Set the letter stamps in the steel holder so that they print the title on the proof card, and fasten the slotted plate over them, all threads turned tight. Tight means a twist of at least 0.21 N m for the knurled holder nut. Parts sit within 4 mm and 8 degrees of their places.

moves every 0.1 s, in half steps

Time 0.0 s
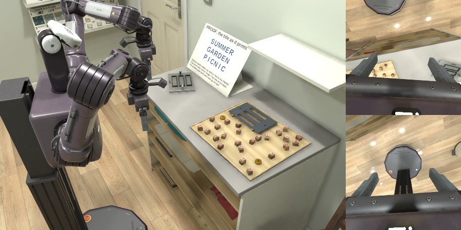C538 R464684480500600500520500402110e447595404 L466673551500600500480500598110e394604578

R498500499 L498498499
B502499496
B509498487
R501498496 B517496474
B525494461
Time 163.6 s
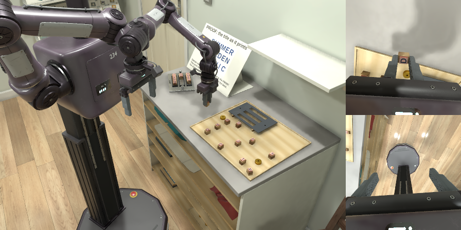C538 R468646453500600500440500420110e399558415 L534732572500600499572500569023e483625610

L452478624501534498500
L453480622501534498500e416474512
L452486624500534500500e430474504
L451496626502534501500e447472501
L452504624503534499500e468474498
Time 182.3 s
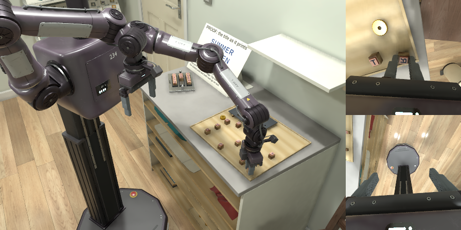C538 R468646453500600500440500420110e399558415 L568745464501600500514500401023e530641519

L496486502
L496472502
L497460505500498500500
L493458510
L486464532499492502500
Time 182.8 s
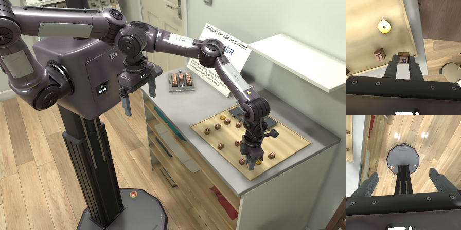C538 R468646453500600500440500420110e399558415 L568738465501600500515499401023e532637523

L476472558501486503500
L468476589500480500500
L460478612500476500500
L454478621499472502500e488480627
L452480624501470503500
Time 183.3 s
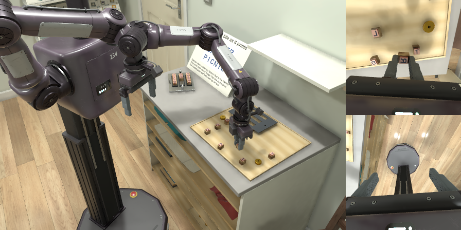C538 R468646453500600500440500420110e399558415 L559731491501600499535499406023e532632554

L452482627502470501500
L453486625502472501500
L453492625500472500500
L453496625500470500500
L453500625501470503500
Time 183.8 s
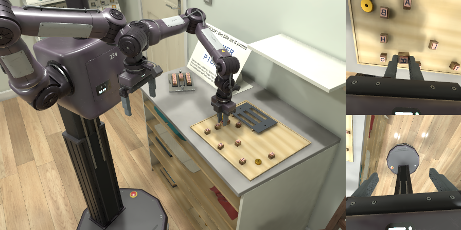C538 R468646453500600500440500420110e399558415 L547728526501600499560499420023e517629587

L453500625501472503500
L452500624500472500500
L452498624500470500500e398480572
L453498625500470500500e393482557
L455500623500472500500e398480543
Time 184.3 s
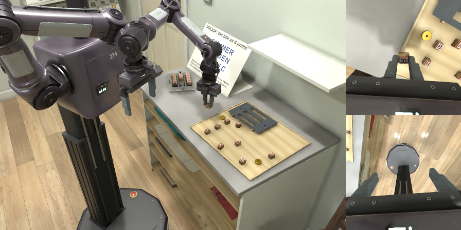C538 R468646453500600500440500420110e399558415 L535728562500600499581499441023e489623608

L453500625502472501500e400478532
L453498625502470501500
L453498625500470500500
L455500626501470498500
L455504626501472498500e434488502
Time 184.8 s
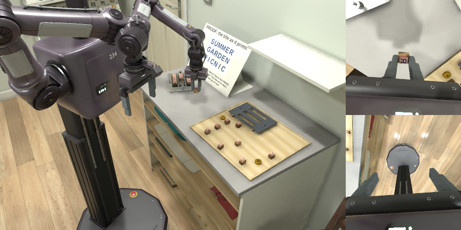C538 R468646453500600500440500420110e399558415 L524728593500600500593500463023e464616614

L453508625500472500500e450496500
L453512625500470500500e467500500
L455512623500470500500e481502500
L456512617500472500500e486508500
L459510605503476499500
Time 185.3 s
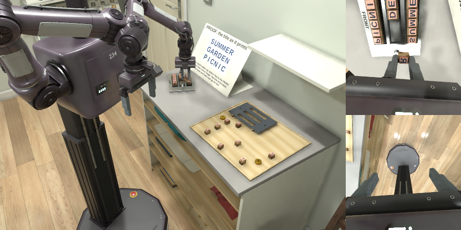C538 R468646453500600500440500420110e399558415 L511732632500600499600500493023e454617614

L469510580503482499500
L480508552500488500500
L491504525500494500500
L496500507
hold
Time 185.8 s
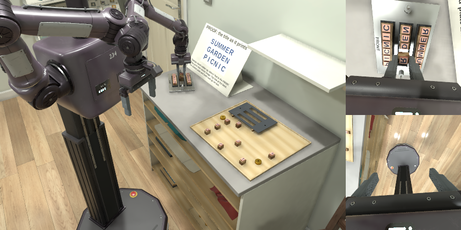C538 R468646453500600500440500420110e399558415 L506734645500600499600500504023e455618614

hold
hold
L498504499
L498510499
L498516499
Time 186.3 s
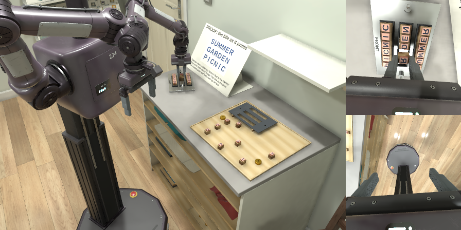C538 R468646453500600500440500420110e399558415 L506736645500600499600500503023e456619614

L497522498
L498524499
L498522499
L497518501
L497512501
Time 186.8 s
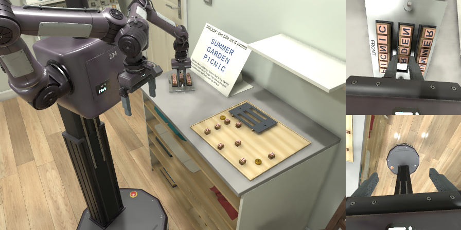C538 R468646453500600500440500420110e399558415 L506742645500600500600500503023e458623614

L497508501
L497506501
L497504501
L497500501
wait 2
L497500501500500500510
L497500501500500500507
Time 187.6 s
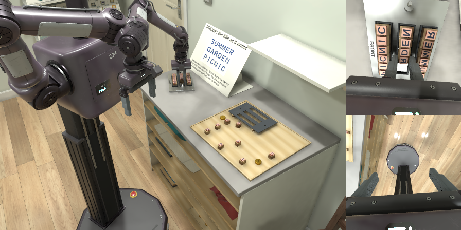C538 R468646453500600500440500420110e399558415 L506744645500600500600500503023e459624614

hold
hold
hold
hold
L498490499
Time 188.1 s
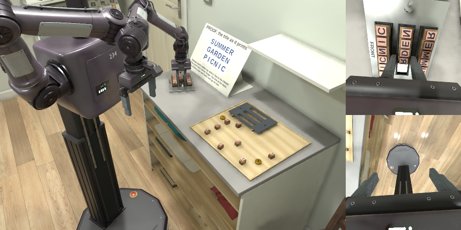C538 R468646453500600500440500420110e399558415 L506744645500600499600500503030e459624614

L498478499
L498470496
L500464493500498500500
L510468481500496500500e488490500
L523478458500494500500
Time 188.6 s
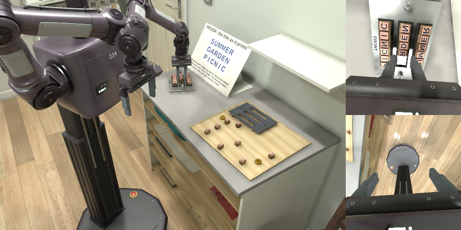C538 R468646453500600500440500420110e399558415 L507736643500600500600500505030e456620614

L541484431500490500500
L556486408500486500500
L565486394500484500500e522514503
Re504498501 L567486388500484500500e535522501
L568486386500484500500e548522500
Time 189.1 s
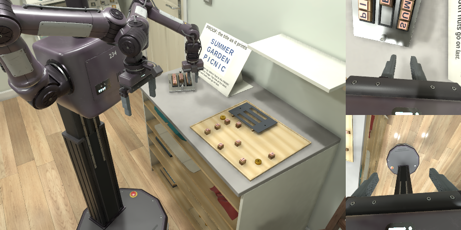C538 R468646453500600500440500420110e399558415 L523733618500600500598500518030e461622614

L568488386500482500500e562522497
L568492386500482500500e578520491
L569496385500484500500e588522483
L568498386498482499500
L569502388498482499500
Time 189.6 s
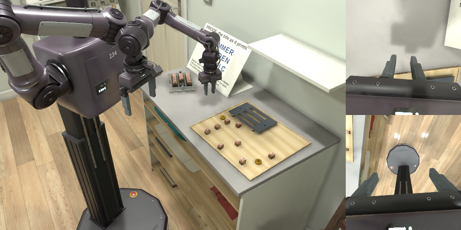C538 R468646453500600500440500420110e399558415 L543731586501600500594499534030e482628611

L567506388500484500500
L568510386500484500500
L568514386498482499500
L567516388498482499500
L561516397500484500500
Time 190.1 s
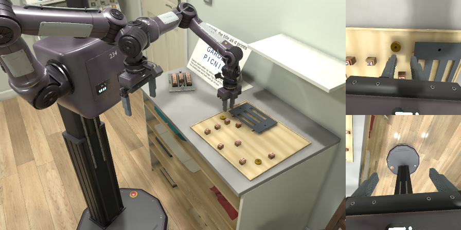C538 R468646453500600500440500420110e399558415 L563735554500600500587500550030e512627593

L551516412500486500500
L536512438499490497500
L519508464
L507502483498498499500
L501498496
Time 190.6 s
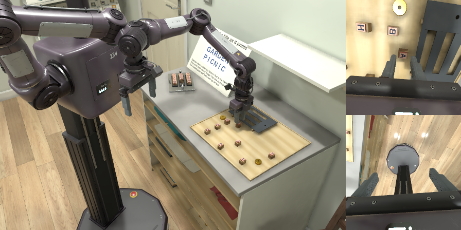C538 R468646453500600500440500420110e399558415 L572739539500600500583500556030e523628579

L498498499500500500500
hold
hold
L497504501
L494512501500502500500
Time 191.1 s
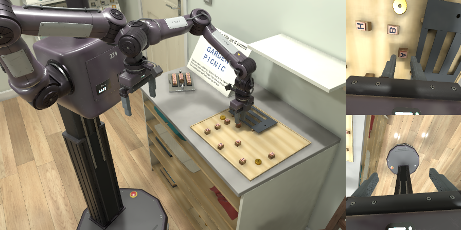C538 R468646453500600500440500420110e399558415 L572739538500600500583500556030e523628578

L494518501
L497520501
L498518499
L498514499
hold
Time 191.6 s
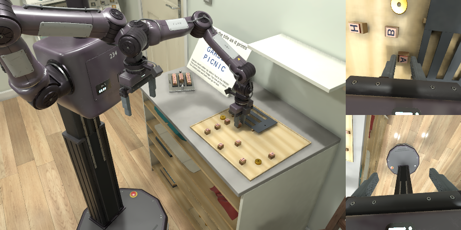C538 R468646453500600500440500420110e399558415 L572745538500600500583500556030e525630576

hold
L496498499501500498487
hold
hold
hold
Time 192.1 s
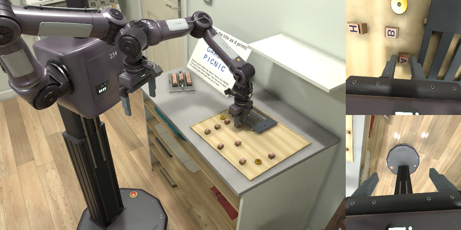C538 R468646453500600500440500420110e399558415 L572745538501600500583499556029e525631576

hold
hold
hold
L497496501500500500492
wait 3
L498484499
L497470501
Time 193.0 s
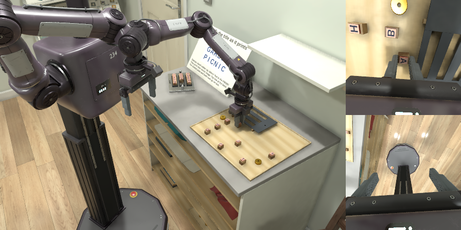C538 R468646453500600500440500420110e399558415 L572744538500600500583500556023e524630576

L496462502
L490458508500502500500
L479464529500504500500
L465472549500508500500
L448476576500512500500
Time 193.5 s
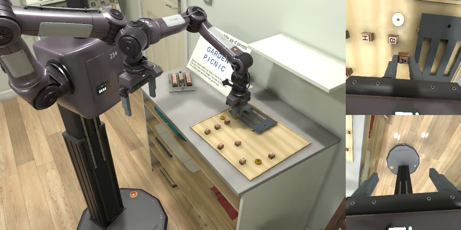C538 R468646453500600500440500420110e399558415 L569735543501600500584499554023e518627586

L434476596500516500500
L428476606500516500500e406506581
L425478611500516500500e392514573
L425480611500518500500e391516560
L426484609500518500500e390508547
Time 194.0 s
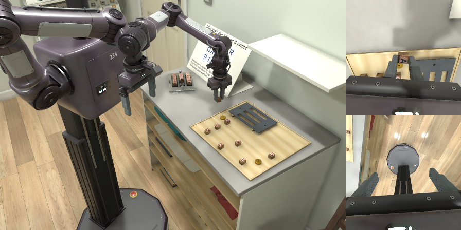C538 R468646453500600500440500420110e399558415 L549728574501600500592499538023e489629608

L425492611502518501500e399498534
L423498612502518501500e405490524
L426502612500518500500e414486515
L426506612500516500500e422484509
L425508611500516500500e432484505
